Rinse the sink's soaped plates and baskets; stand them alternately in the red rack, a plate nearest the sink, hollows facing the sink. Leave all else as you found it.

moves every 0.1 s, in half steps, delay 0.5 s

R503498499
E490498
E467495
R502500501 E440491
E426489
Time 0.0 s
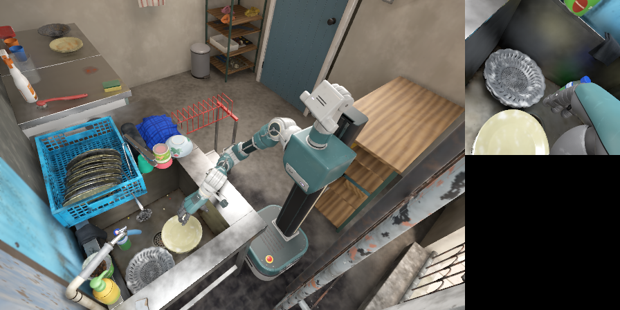C549 R482752373500600501415501447096t515488623i521606624m504606625r487607622l472604602e521744456

E435490
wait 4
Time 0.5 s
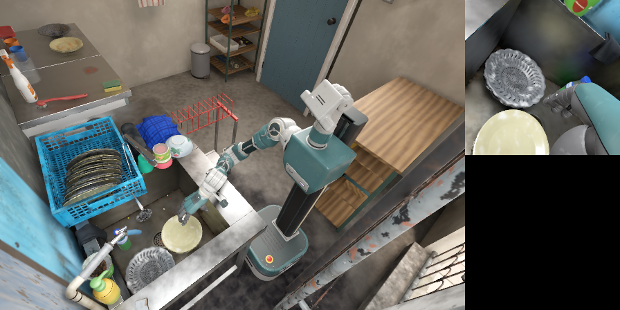C549 R482752373501600501415501447096t515488623i521606624m504606625r487607622l472604602e521744456

hold
hold
hold
R502496498
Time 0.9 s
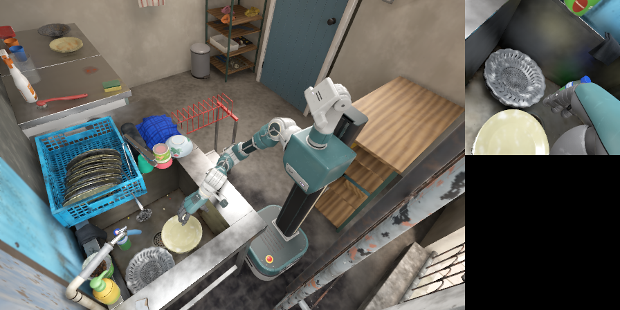C549 R482752373501600501415501447096t515488623i521606624m504606625r487607622l472604602e521744456

R502488498e500488500
R502476500e500474502
R504462500e500462502
R504450500e498458500
R502444498e496454496
R502448498e498454498
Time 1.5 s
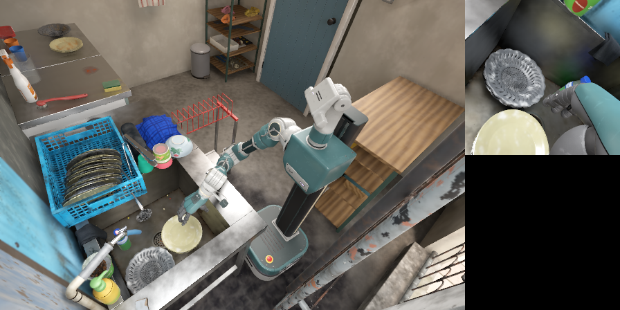C549 R482752373501600501415501447096t515488623i521606624m504606625r487607622l472604602e521743456

R502452500e498454500
R502458500e500456502
R502458500e500458502
R502458500e500458502
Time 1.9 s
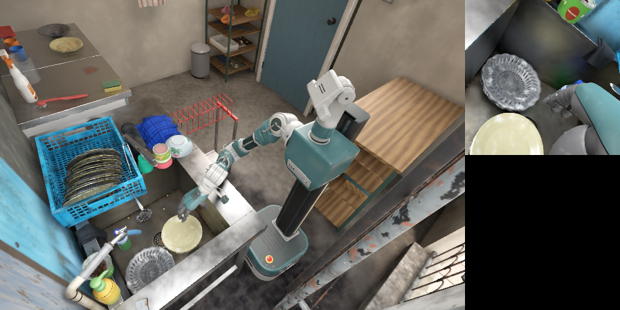C549 R482743373501600501415501447096t515488623i521606624m504606625r487607622l472604602e521737456

R502456500e500458500
R502458498e502458502
R502456498e500456500
R504458500e500456502
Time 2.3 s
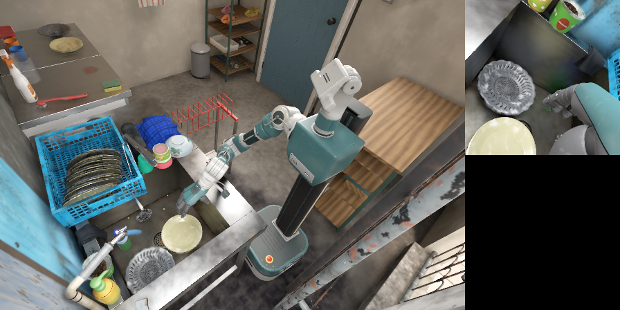C549 R482734373501600501415501447096t515488623i521606624m504606625r487607622l472604602e520727455

R502458500e500458502
R502462500e502460502
R502470498e506462504
R504482498e506474506
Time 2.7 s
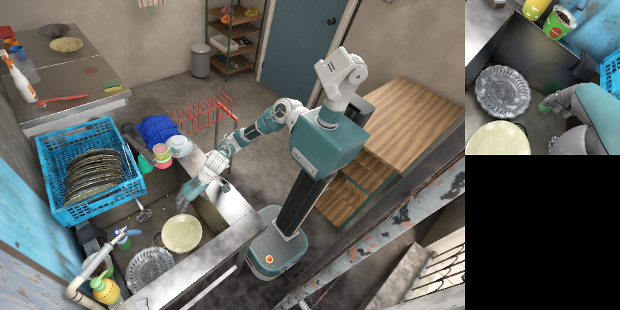C549 R482725373501600501415501447096t515488623i521606624m504606625r487607622l472604602e520719455

R504494500e502490504
hold
hold
hold
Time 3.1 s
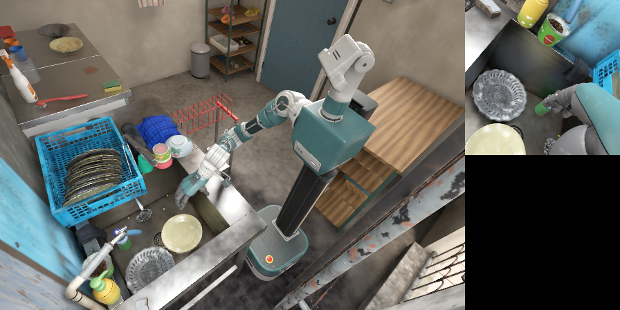C549 R482717373501600501415501447096t515488623i521606624m504606625r487607622l472604602e521710455

R502498498500500502500
R498498494502494510500t500506501i500494501m500494500r500494500l500496502
R492500488502488518500t500511501i500489501m500488500r500488500l500491504
R482500478503478534500t500511501i500488501m500488500r500488500
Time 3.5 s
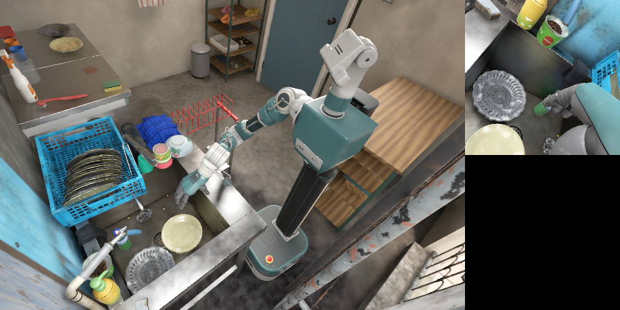C549 R482716373501600501415501447096t515488623i521606624m504606625r487607622l472604602e521707456

R477504470505468548500t500512500i500488500m500488500r500488500
R473506464507462556500t500512500i500489500m500488500r500488500l501495503
R471508463509460558500t500512500i500489500m500488500r500488500l501491503
R471506465509460558500t500513500i500489500m500488500r500488500l501486503
R471506469511458556500t500511500i500489500m500488500r500488500l500484501
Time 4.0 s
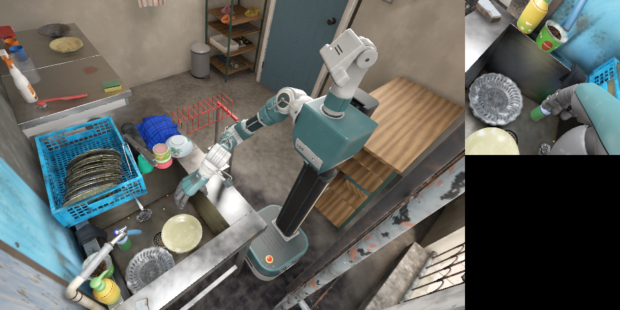C549 R481716373496600502417498444096t515491624i521602625m504603625r488603622l472602604e521706457

R472504474511458556500t500510500i500493500m500490500r500495500l500488500
R472500476511456556500t500502500i500494500m500495500r500495500l500497500
R476500480513454554500t500502500m500497500r500497500l500497500
R476496484513454552500t500499500i500499500m500499500
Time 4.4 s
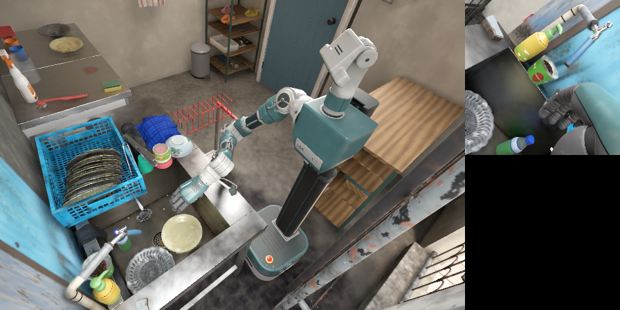C549 R473716365458591501440473424061t515508624i521584626m504585625r488585622l472592608e520705461

R476494486515454552500t501510498i500495499m500496499
R476492488515454550500t500502500i500499500m500499500
R478490494517452548500t500507499i500496499m500498499
R478486498517452548500t499498501i500502500m500502500
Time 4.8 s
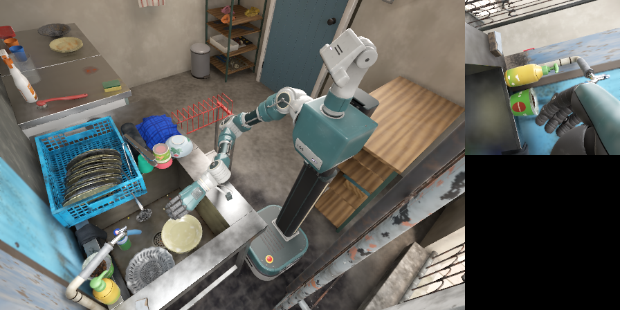C549 R466717359427568490479464409038t515520624i521574626m504572625r488575622l473576609e518701467

R478482500519452548500
R480480502521450546500
R482474506521450544500
R482472510523450544500t500499500
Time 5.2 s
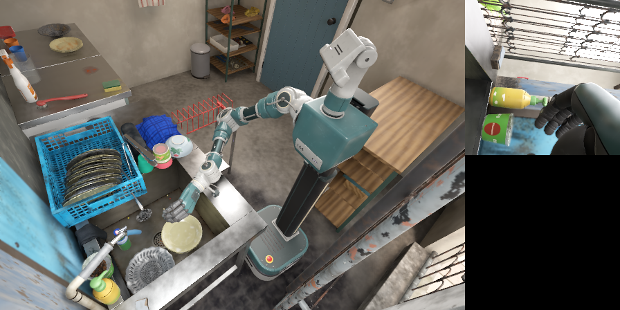C549 R460715355414540469522475406030t516525624i521569625m504570625r488572622l473574609e514694472

R484468510525450544500
R484464512527452542500e468440491
R486462514531452541500e470442487
R488460514535454539500
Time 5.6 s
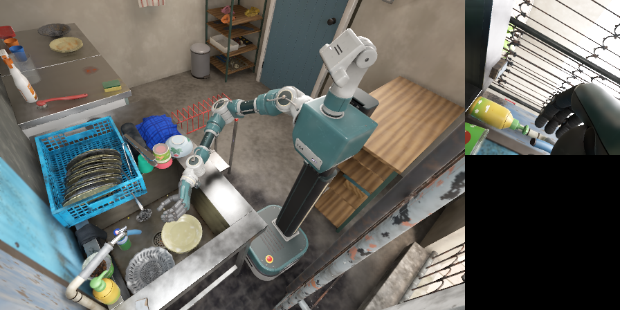C549 R455711354419517444558502418033t515523624i521571625m504571625r488572622l473574609e507683476

R488454514539456539500
R488450514541458539500
R490448514545458539500
R492446514547462539500
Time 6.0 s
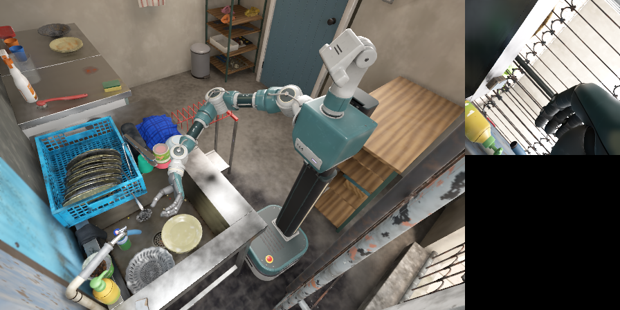C549 R452704355440507420576536446034t515522625i521571625m504571625r488572622l473574609e500670476

R494444512547464541500
R494442512549466541500
R496440510551466539500
R498438510551468539500
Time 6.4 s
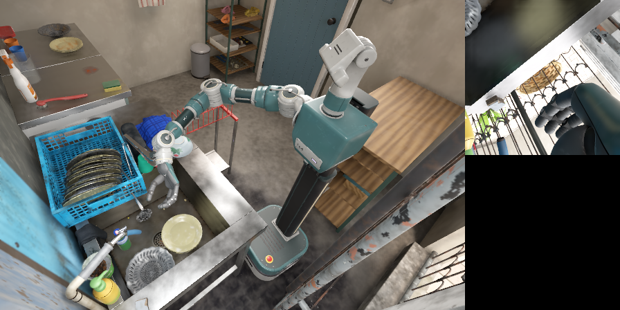C549 R450696358465517408573567485034t515522624i521571625m504571625r488572622l473574609e494657472

R502438508551468541500
R504438508551468541500
R506436508553468539500e499430444
R506438506553468537500
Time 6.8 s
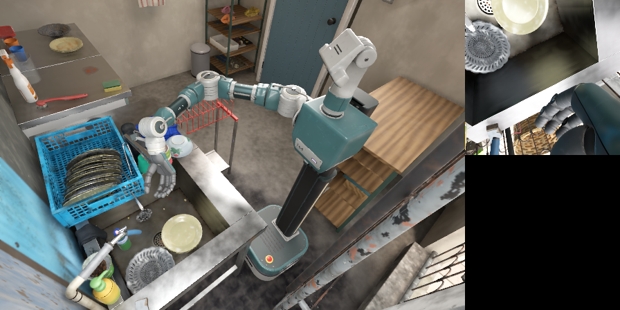C549 R448686362482541411550582528034t515522624i521571625m504572625r488572622l473574609e489644465

R508438504553470535500
R510444504549472531500
R510456502540478523500
R508474500526484514500
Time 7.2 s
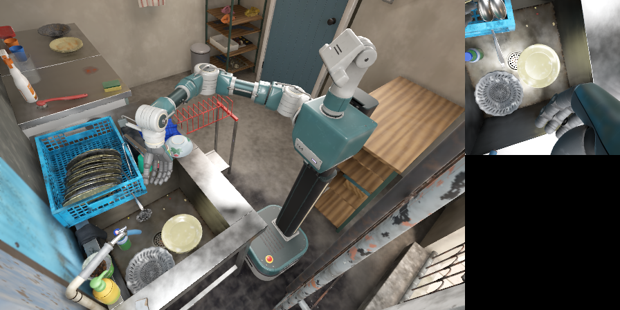C549 R447675366486567427516574565034t515522624i521571625m504572625r488572622l473574609e488631456

R506488500514492508500
hold
R504498498
hold
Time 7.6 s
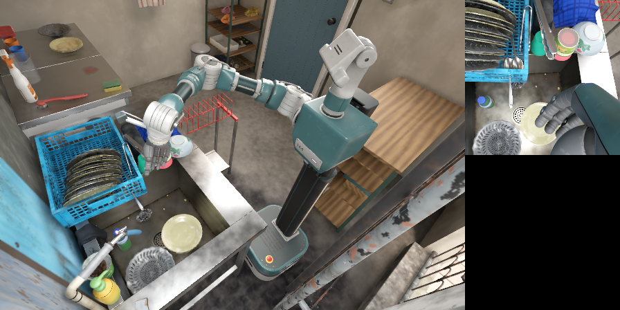C549 R447663369480586452484545588034t515522624i521571625m504572625r488572622l473574609e489618445

hold
B501496505
B504488515
B508478527
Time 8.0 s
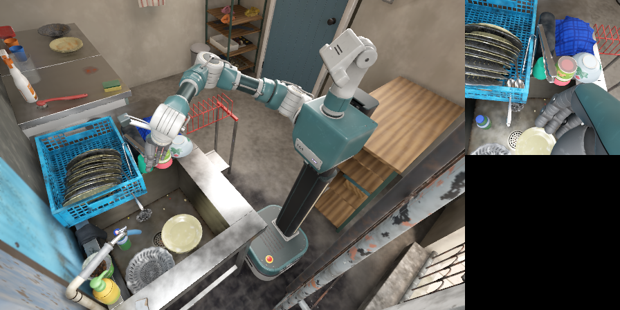C549 R447660370477590462475532591034t515522624i521571625m504572625r488572622l473574609e489615442

B511470537
B514463546
B516457553
B518453559
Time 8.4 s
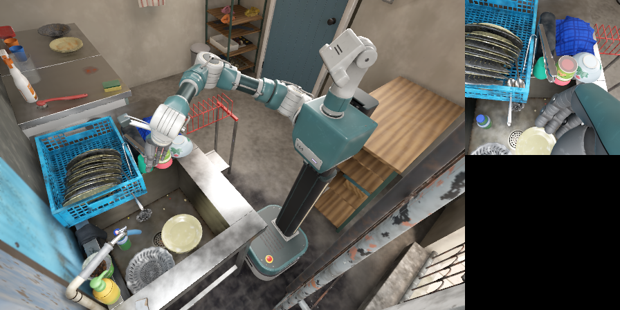C549 R447659369477590462474532591034t515522624i521571625m504572625r488572622l473574609e489615442

B519451562
B520450564
B520451563
B519453560
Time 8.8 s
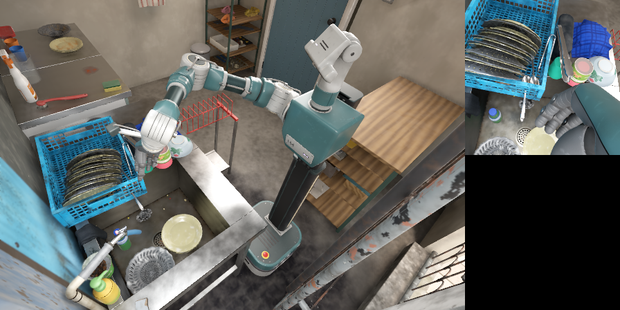C549 R442660360482590459464532588034t515522624i521571625m504572625r488572622l473574609e477615438

B517456555
B514461549
B512468541
B509476531
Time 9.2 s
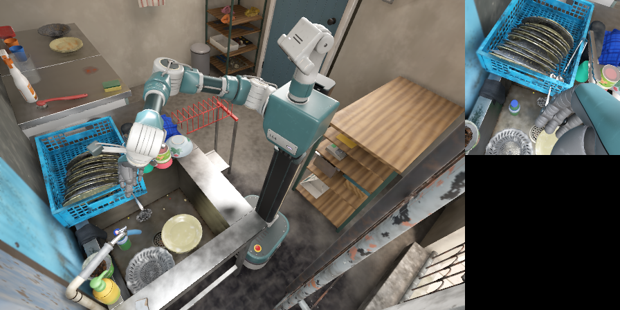C549 R436660344489590457449532580034t515522624i521571625m504572625r488572622l473574609e458615427

B506485520
B502493509
hold
hold
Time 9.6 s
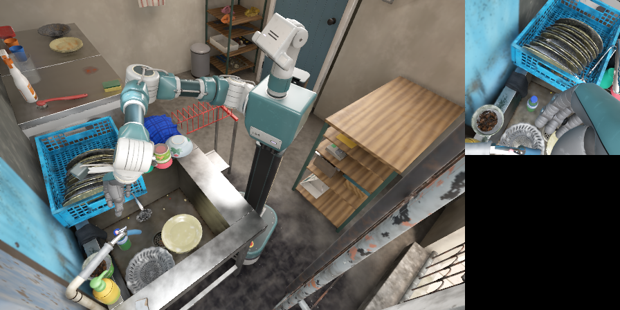C549 R433660329496590456437532571034t515522624i521571625m504572625r488572622l473574609e441614414

hold
hold
hold
hold
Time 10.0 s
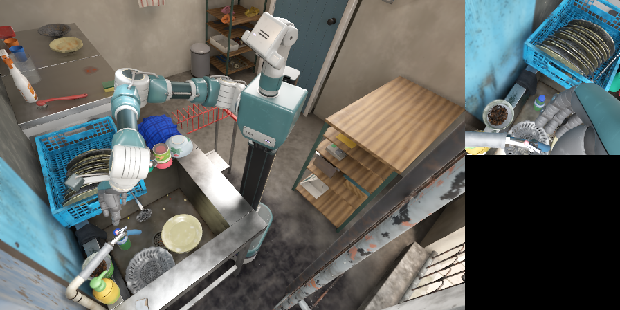C549 R434660324498590456434532568034t515522624i521571625m504572625r488572622l473574609e435614408

hold
E498500
E483501
E455502
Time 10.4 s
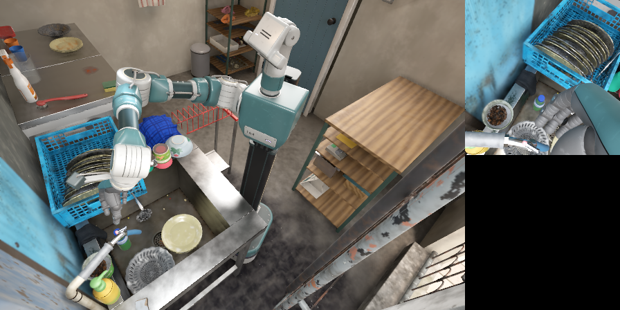C549 R434659324498590455434532568034t515522624i521571625m504572625r488572622l473574609e436615408

E423503
E400504
E397504
E415503
E447502
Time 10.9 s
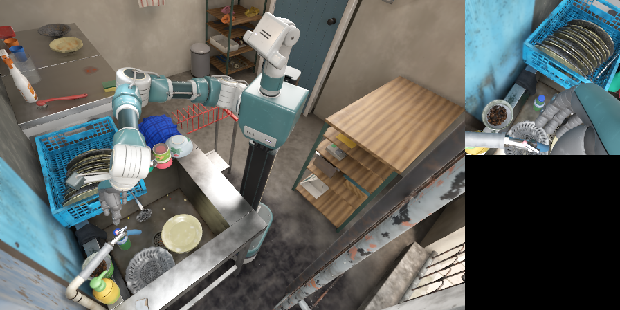C549 R434660324498590455434532568034t515522624i521571625m504572625r488572622l473574609e435615408

hold
hold
hold
hold
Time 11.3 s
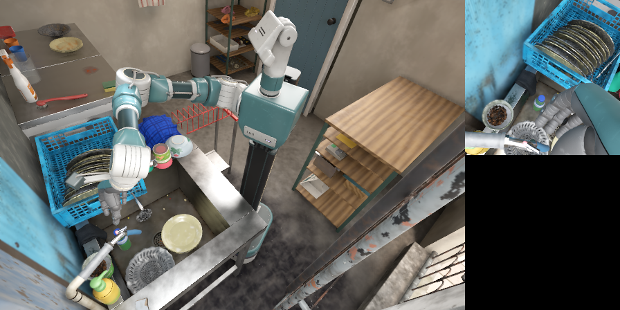C549 R433660324498590455434532568034t515522624i521571625m504572625r488572622l473574609e435615408

hold
hold
R504506500t500504500i500497500m500497500r500496500l500496500
R504516500t500505500i500496500m500496500r500495500l500495500
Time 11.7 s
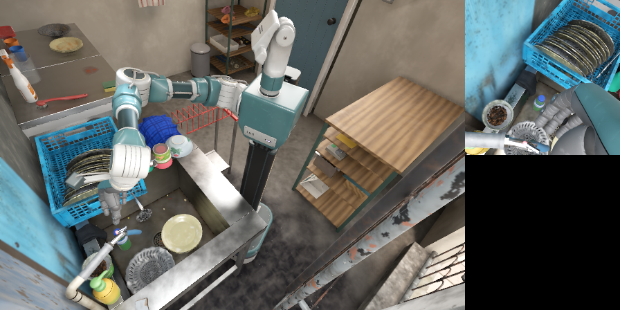C549 R433659324498590455434532568034t515522624i521571625m504572625r488572622l473574609e435615408

R506532500i500496500r500495500
R508544500t500504499i500499500m500499500
R508550500t502517495i500492498m500496499l500499500
R506550500t500503499i500499500m500500501
R506544500t501512497i500494499m500497500
R504534500t499491503i500503502m500500501
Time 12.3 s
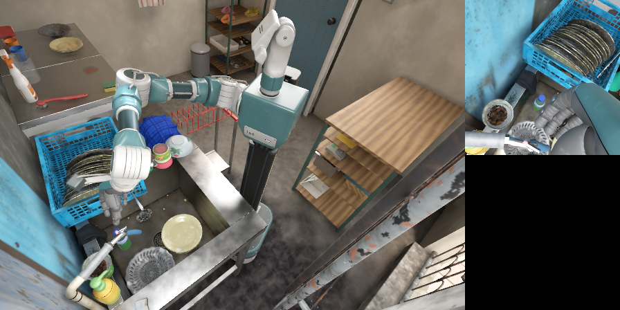C549 R434661324498590455434532568029t515525625i521569625m504569625r488569622l472571609e435615408

R504522500i500502501
R502514502
hold
hold
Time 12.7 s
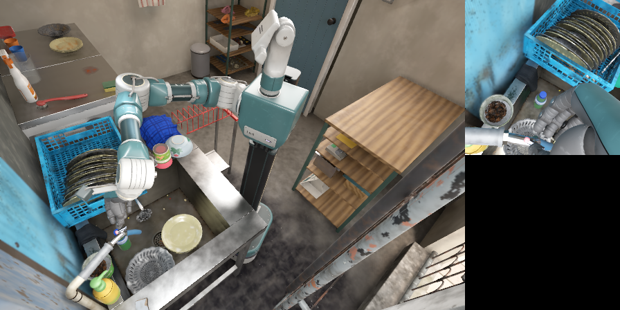C549 R434671324498589455434532568013t516537622i521563624m504566625r488566622l472569609e434620408

R504498500
hold
hold
hold
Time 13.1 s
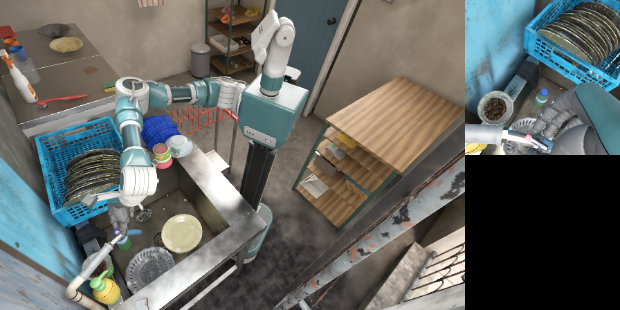C549 R435677324498590455434532568022t515529625i521566626m504566625r488566622l472569609e434622407

R506498502
hold
R506498502
R504498502
hold
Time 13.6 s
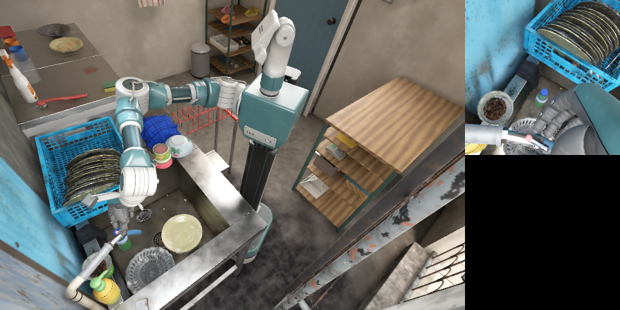C549 R435677324498590455434532568023t515528625i521566626m504566625r488566622l472569609e434622407

hold
Rt500507500i500494500m500495500r500495500l500495500
hold
Ri500494500m500494500r500495500l500495500
Rt500506500i500494500m500494500r500495500l500495500
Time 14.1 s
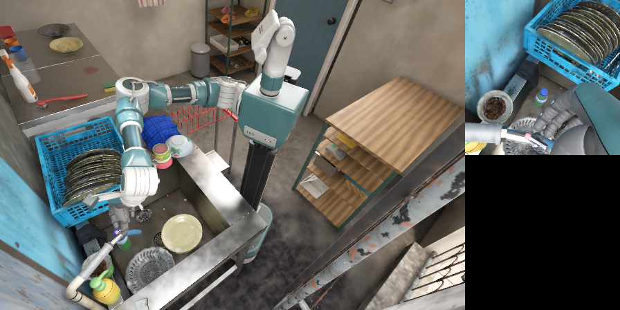C549 R435677324498590455434532568023t515528625i521566626m504566625r488566622l472569609e434622407

Rt500505500i500494500m500494500r500495500l500495500
Rt500506500i500494500m500494500r500494500l500495500
Rt500503499i500498499m500499499r500494500l500494500
Rt501509497i500495498m500498498r500494500l500493500
Rt501516494i499493497m500497498
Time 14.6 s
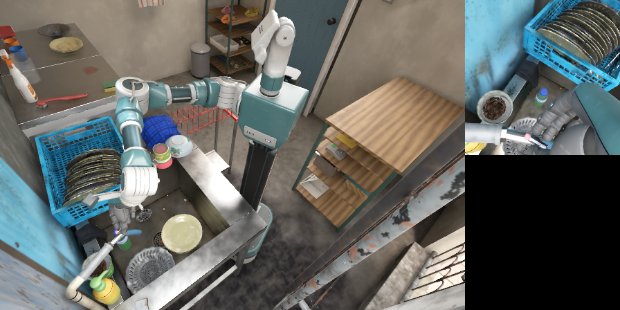C549 R435677324498590455434532568010t515535625i521560626m504560626r488561622l472563609e434622407

Rt502519492i499490496m500495497
Rt502518493m500495498
Rt501517494i499489496m501494498r500499500
R504502502500498500500t500509497i500492498m501496499
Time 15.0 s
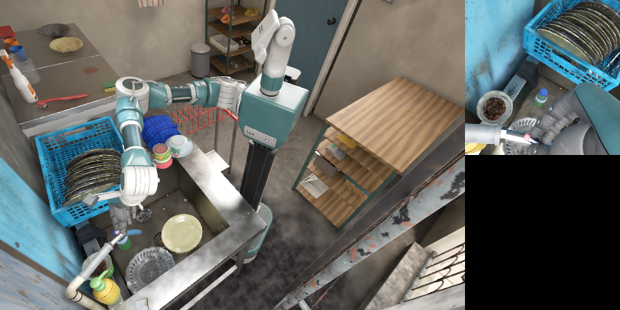C549 R435677324498590455434532568005t515537625i521556626m504557626r488554622l472556609e434622407

R504502500500494500500i500493498m500497499
R502504500500484500500t500509496i500492497r500499500l500499500
R502504498500472500500t500511496i499491497m500496499
R502504498500456500500t500512495i499491496m500496498
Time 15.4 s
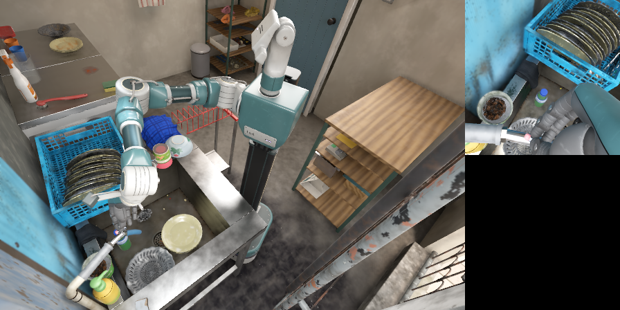C549 R435676324498589455434532568000t517545622i521555625m504556625r488551622l472552609e434622407

R500502498500444500500t500513495i499490496
R500504496500438500500
R502504496500436500500m500498499
R502504496500436500500
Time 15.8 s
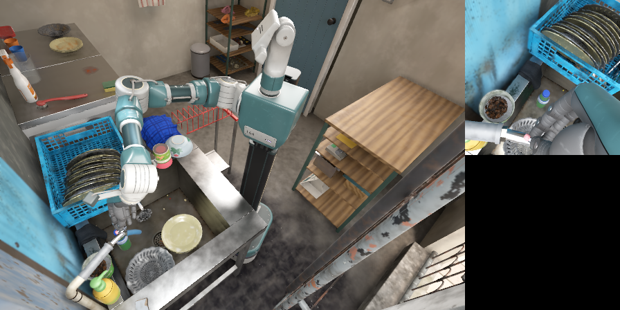C549 R435676324501589455429532563000t517544623i521555626m504555625r488550622l472552609e433622408

R504504496500436500500
R504504496500436500500e489508528
R506504496500436500500
R506504496500436502500
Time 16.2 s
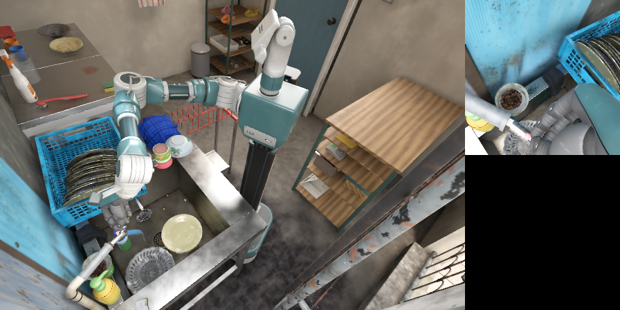C549 R434676324518589459411533531000t517544623i521555626m504554624r488550622l472551609e430623415

R508504496500438502500
R508504496500448500500
R510504498500462500500
R510504500500476500500
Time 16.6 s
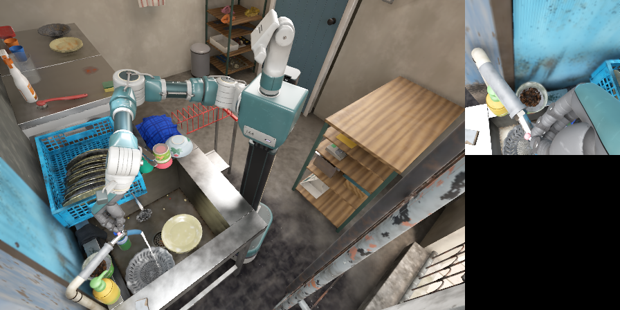C549 R434676324534589471406533490000t517545623i521555626m504554625r488550622l472551609e427625422

hold
hold
hold
Rt500507497i500493498m500498500
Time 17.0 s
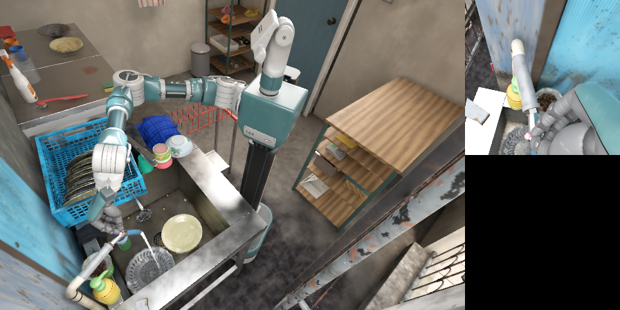C549 R434676323542589484415532458000t517545623i521556626m504554625r488550622l472551609e426627425

Rt500501500i500499500m500499500
Rt500499500i500501500m500501500r500501500l500501500
Rt500498500i500501499m500502499r500502500l500502500
Rt500497500i500502499m500502499r500503500l500503500
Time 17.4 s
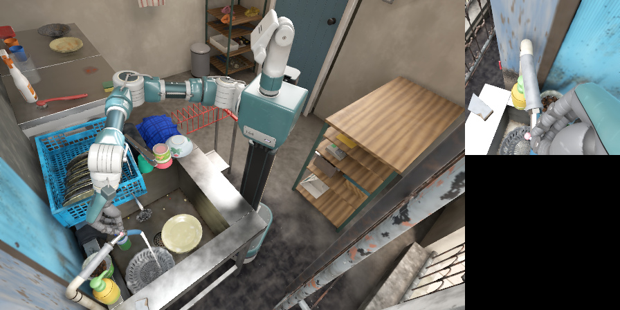C549 R434676323543590488420532449000t517545623i521556626m503555625r488550622l472551609e426628425

Rt500496501i500502500m500503500r500503500l500503500
Rt499488502i500506500m500508501r500508500l500510500
Rt498478501i500512499m500514500r500513500l500515500
Rt498470500i500518498m501516500r500517500l500519500
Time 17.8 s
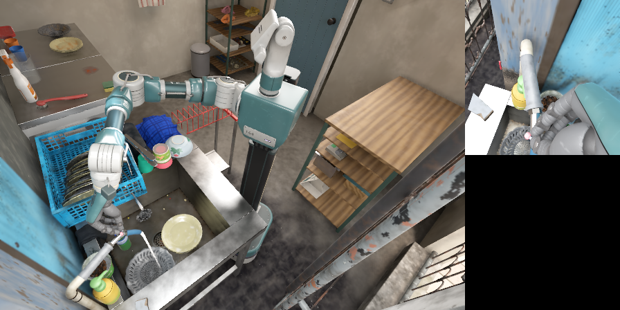C549 R434676323543590488420532449000t517545623i521558626m503556625r488550622l472552609e426628425

Rt499476500i500518499m501517500r500517500l500516501
Rt500488500i500510500m500510500l500513500
Rt500497501i500503501m500505500r500511500l501509499
hold
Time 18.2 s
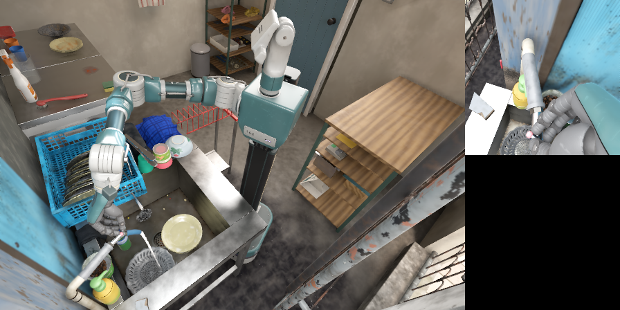C549 R435676323543589488420532449004t517542623i521561626m503560625r488554622l472556609e426628425

hold
Rl500501500
hold
R504492500
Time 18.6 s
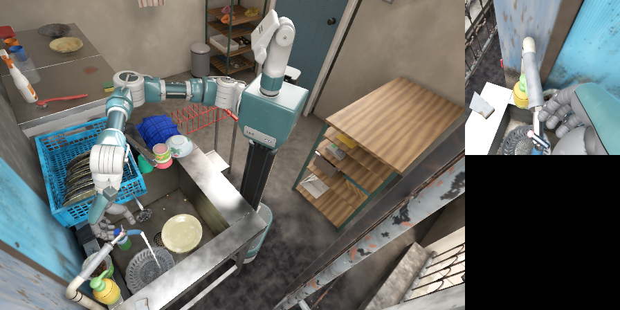C549 R435677323543589489420532449053t515513624i521581625m504580625r488575622l472579610e426628425

R504478500
R504460502
R504440510502506498500
R507442522506518494500
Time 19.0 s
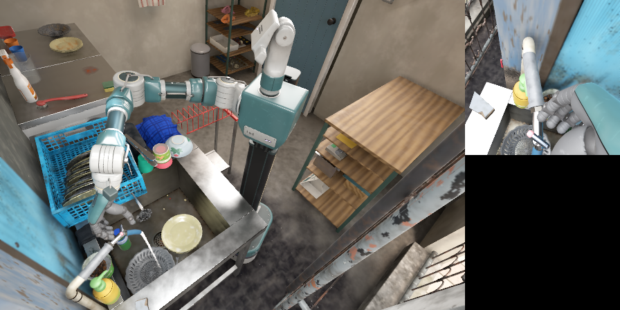C549 R435677323543589489420532449052t515513625i521580625m504580625r487581622l473583609e426628425

R509474536512532488500
R511522546518544484500
R513564552522550481500e494510516
R515592554522550483500e492520516
